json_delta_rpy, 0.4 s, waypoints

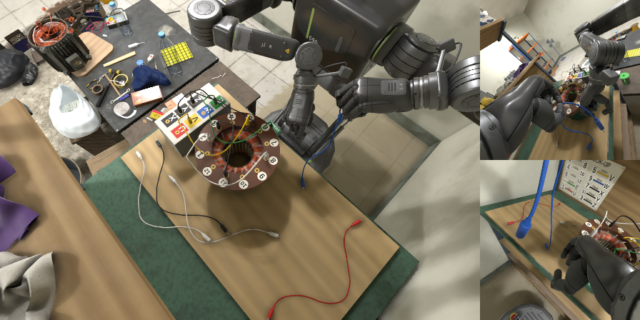R 301 153 153, -11 32 -94, 94 35 0, 14, tips 17 26 107, 17 68 107, 6 43 74, -10 40 66, -21 39 60. L 306 212 345, 20 -27 -94, -54 77 -34, 0, tips 18 -40 107, 19 -51 108, 6 -45 63, -10 -43 56, -22 -41 51. Base. Camera 687 294 832, -23 -29 -93, -74 67 -2

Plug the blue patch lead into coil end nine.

{"right": {"position": {"x": 0.2, "y": 0.0, "z": 0.1}, "thumb": {"thumb_x": -0.1, "thumb_y": -0.2, "thumb_z": 0.0}, "index": {"index_x": 0.0, "index_y": 0.0, "index_z": -0.1}, "middle": {"middle_x": 0.0, "middle_y": 0.2, "middle_z": -0.6}, "ring": {"ring_x": -0.1, "ring_y": 0.6, "ring_z": -0.6}, "little": {"little_x": 0.2, "little_y": -0.1, "little_z": 0.0}}, "left": {"position": {"x": -0.2, "y": -0.9, "z": 89.8}, "rotation": {"roll": -0.1, "pitch": 0.1, "yaw": -0.6}, "thumb": {"thumb_x": 1.9, "thumb_y": -17.9, "thumb_z": -12.2}, "index": {"index_x": 3.0, "index_y": 16.2, "index_z": -12.1}, "middle": {"middle_x": 0.0, "middle_y": 0.2, "middle_z": 0.1}, "ring": {"ring_x": -0.1, "ring_y": -0.3, "ring_z": -0.2}, "little": {"little_x": 0.4, "little_y": 0.0, "little_z": 0.0}}}
